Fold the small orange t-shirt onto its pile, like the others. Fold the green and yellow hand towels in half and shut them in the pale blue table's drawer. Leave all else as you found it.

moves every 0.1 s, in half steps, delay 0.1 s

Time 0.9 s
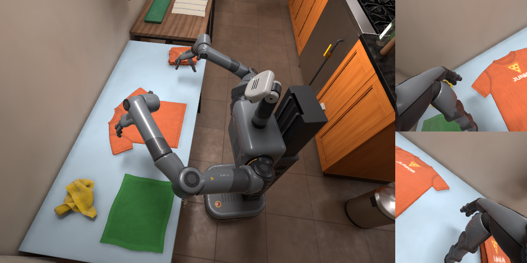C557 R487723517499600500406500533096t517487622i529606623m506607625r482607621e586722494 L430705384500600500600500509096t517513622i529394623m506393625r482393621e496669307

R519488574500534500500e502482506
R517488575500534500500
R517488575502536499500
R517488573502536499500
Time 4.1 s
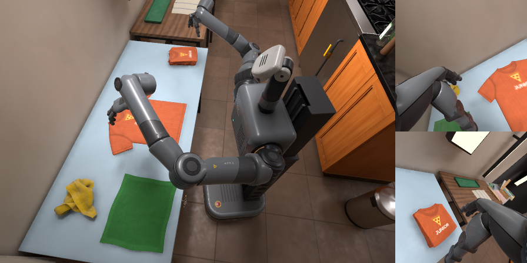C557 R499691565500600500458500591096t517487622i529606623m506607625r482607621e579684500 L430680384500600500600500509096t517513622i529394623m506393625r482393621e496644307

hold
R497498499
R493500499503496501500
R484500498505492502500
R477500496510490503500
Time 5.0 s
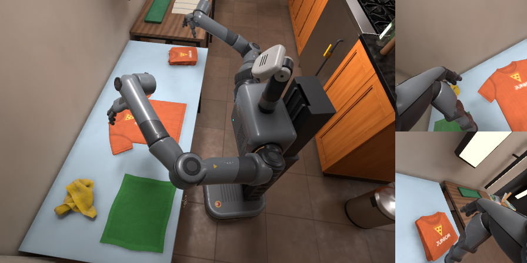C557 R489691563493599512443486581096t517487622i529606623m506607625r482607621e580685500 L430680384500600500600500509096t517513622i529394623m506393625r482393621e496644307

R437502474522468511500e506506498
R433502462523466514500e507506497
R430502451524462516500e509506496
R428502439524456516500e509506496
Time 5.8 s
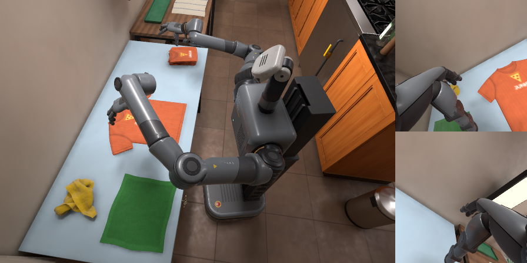C557 R456691537455584531418447521096t517487622i529606623m506607625r482607621e583687498 L430680384500600500600500509096t517513622i529394623m506393625r482393621e496644307

R449498363521442530500e515506494
R462496349518440534500e517506493
R476490335512440536500e513504495
R489482313508436540500
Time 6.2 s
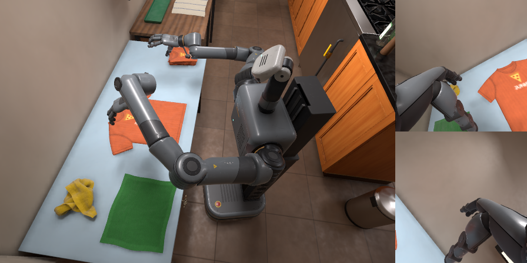C557 R446689504426565515433429479096t517487622i529606623m506607625r482607621e586688497 L430680384500600500600500509096t517513622i529394623m506393625r482393621e496644307

R493468265499424541500
R492454220489412532500e432486523
R498452218488412513500e392472531 L499500498
R517464254495422498500e386452527
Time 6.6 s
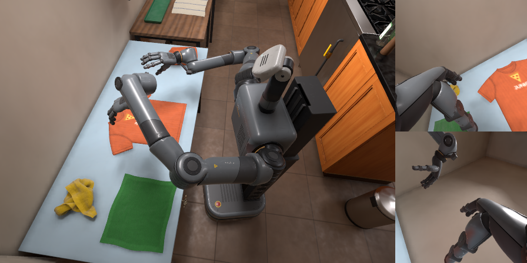C557 R445680446419546464473416453096t517487622i529606623m506607625r482607621e573687501 L430680384500600500600500509096t517513622i529394623m506393625r482393621e496644307

R539480288504430488500e393440518
R559492321512438482500e404430509 Le500500500
R574506351518444480500e421420502
R578520384524450479500e434412492
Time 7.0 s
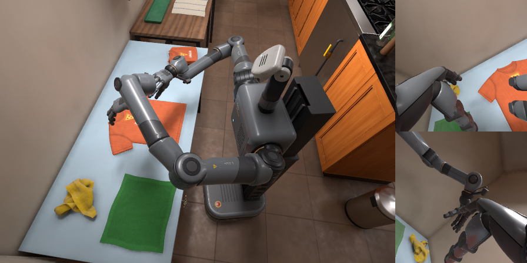C557 R457679405449558436490422438096t517487622i529606623m506607625r482607621e553672503 L430680384500600500600500509096t517513622i529394623m506393625r482393621e496644307

R574530416531460476500e449408486
R569538446535470475500e467410483
R561542475538478476500e484414481
R551540499539486478500e495416478
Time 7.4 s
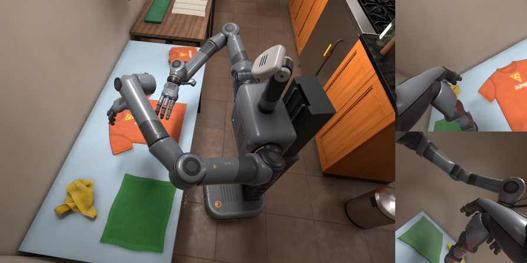C557 R474688392476580445495442419096t517487622i529606623m506607625r482607621e545654500 L430680384500600500600500509096t517513622i529394623m506393625r482393621e496644307

R544536517539496478500e511420474
R535530529537502479500e522426474
R529526540536506481500e528436473
R521520546533512485500e533446476
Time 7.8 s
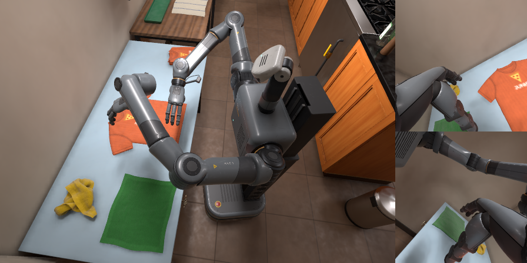C557 R483697400491596472486471405096t517487622i529606623m506607625r482607621e549638494 L430680384500600500600500509096t517513622i529394623m506393625r482393621e496644307

R516514550529514486500e536454477
R513508549525516488500e537462479
R512504547522518491500e539468480
R511502543519516492500e538474482
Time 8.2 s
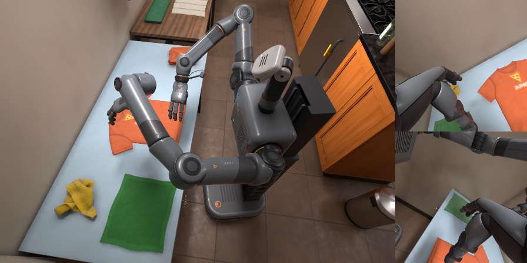C557 R485698409496599489474488404096t517487622i529606623m506607625r482607621e558629489 L430680384500600500600500509096t517513622i529394623m506393625r482393621e496644307

R507500538515514494500e533482485
R505500533511514495500e527486487
R503498524509512496500e522490491
R505498517507508497500e517494493
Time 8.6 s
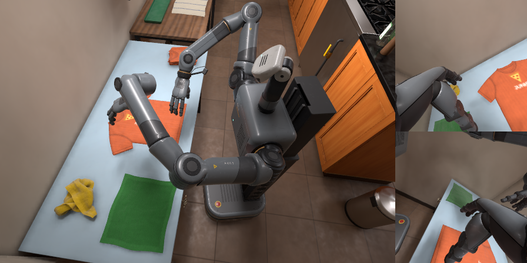C557 R487698417499600498463498407096t517487622i529606623m506607625r482607621e564626486 L430680384500600500600500509096t517513622i529394623m506393625r482393621e496644307

R503498512504506498500
hold
hold
hold
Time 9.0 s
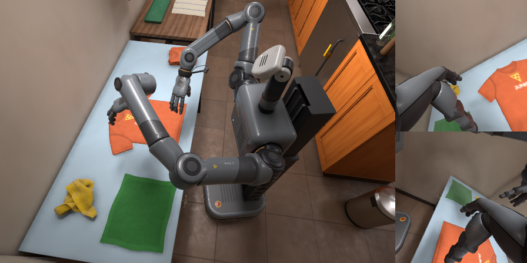C557 R487698419500600500461500408096t517487622i529606623m506607625r482607621e566625485 L430680384500600500600500509096t517513622i529394623m506393625r482393621e496644307

B500500498
B500500493
B500500486
B500500478
L502500504 B500500471
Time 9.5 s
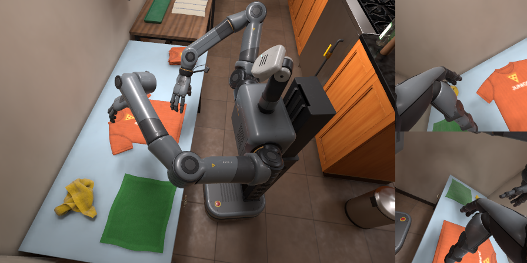C557 R489698422500600500457500409096t517487622i529606623m506607625r482607621e569625486 L430680389500600500600500505096t517513622i529394623m506393625r482393621e493644310

R502500504 B500500465
B500500460
B500500454
R502500499 B500500449
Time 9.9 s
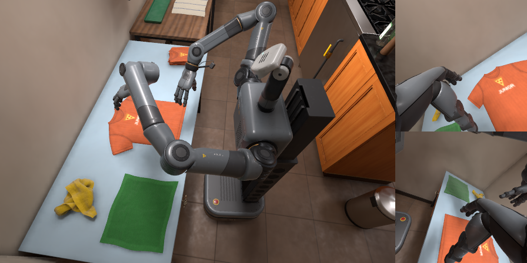C557 R495698433500600500447500415096t517487622i529606623m506607625r482607621e583625487 L433680408500600500600500493096t517513622i529394623m506393625r482393621e486644321

L501498502 B500500443
B500500438
B500500434
B500500430
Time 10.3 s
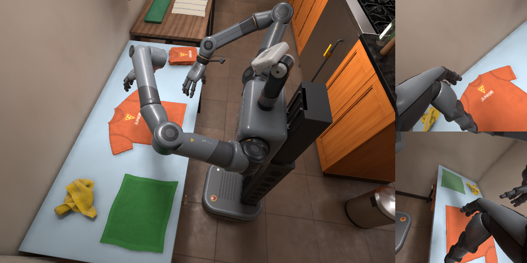C557 R507698448500600500432500426096t517487622i529606623m506607625r482607621e603625484 L441680435500600500597500475096t517513622i529394623m506393625r482393621e477644340

B500500426
L502500499 B500500422
B500500420
B500500418
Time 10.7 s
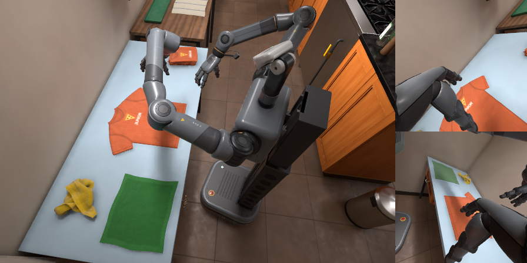C557 R525698463500600500417500444096t517487622i529606623m506607625r482607621e627625476 L458680465500600500588500453096t517513622i529394623m506393625r482393621e472644365

B500500416
R502500499 B500500415
B500500415
B500500415
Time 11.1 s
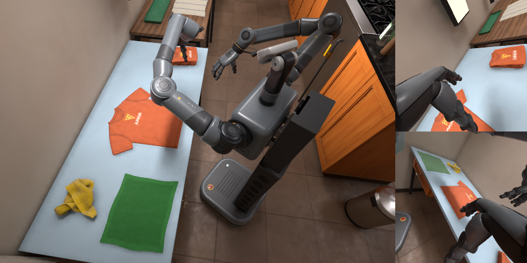C557 R549698475500600500406500467096t517487622i529606623m506607625r482607621e651625461 L485680494500600500574500432096t517513622i529394623m506393625r482393621e472644393

B500500416
B500500418
L500500500 B500500419
B500500422
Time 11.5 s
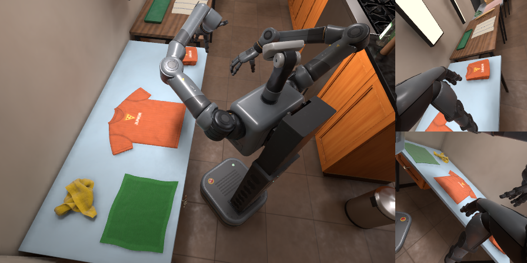C557 R578698480500600500400500494096t517487622i529606623m506607625r482607621e670625441 L521680516500600500552500414096t517513622i529394623m506393625r482393621e480644420

B500500425
B500500429
B500500433
B500500438
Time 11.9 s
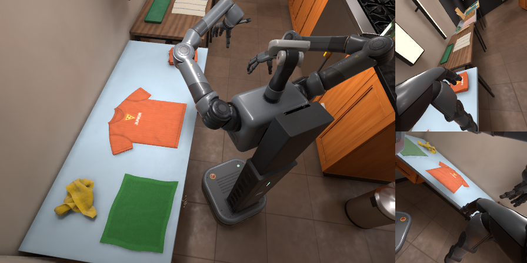C557 R597698478500600500401500513096t517487622i529606623m506607625r482607621e682625420 L549680525500600500535500406096t517513622i529394623m506393625r482393621e491644441

L497498499 B500500442
B500500447
R498500501 B500500453
B500500460
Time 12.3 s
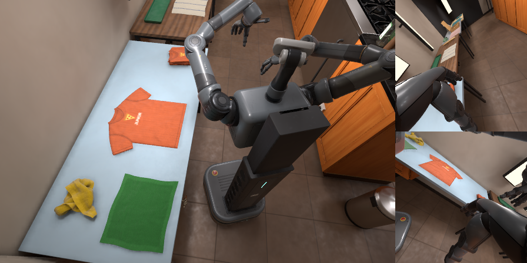C557 R614698475500600500404500530096t517487622i529606623m506607625r482607621e688625403 L573680528500600500519500402096t517513622i529394623m506393625r482393621e503644454

L497500499 B500500466
R497498499 B500500472
B500500478
B500500485
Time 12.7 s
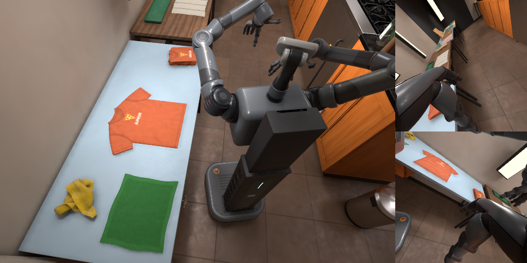C557 R622698471500600500408500538096t517487622i529606623m506607625r482607621e690625394 L587680528500600500510500401096t517513622i529394623m506393625r482393621e510644461

R498500501 L496500502 B500500492
B502500498
B509500500
B519500501
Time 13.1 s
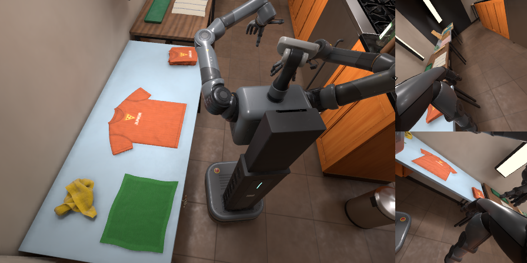C557 R623698472500600501408499539096t517487622i529606623m506607625r482607621e690625394 L588679530500600501508501400096t517513622i529394623m506393625r482393621e511644464

L500504504 B530500501
B541500501
B549500500
B555500500
